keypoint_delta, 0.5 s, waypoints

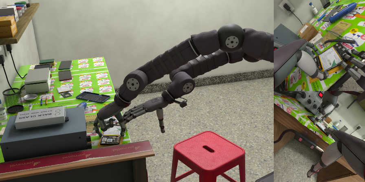R 10 706 1183, -26 96 -6, -94 -27 -20, 114, tips 15 -25 137, 27 159 110, 4 166 121, -18 161 111, -42 136 96. L -138 658 1087, 0 100 0, 100 0 -3, 45, tips 15 1 140, 15 -84 140, 7 -35 68, -9 -34 60, -22 -34 54. Camera 1433, -2 40 91, 100 6 0

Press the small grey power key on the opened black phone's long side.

R499498500504499501503504501t500500500i500500500m501491508r500500500l500500500 L502486499521500499478500500t501515500i501483501m500500512r500503510l500503509
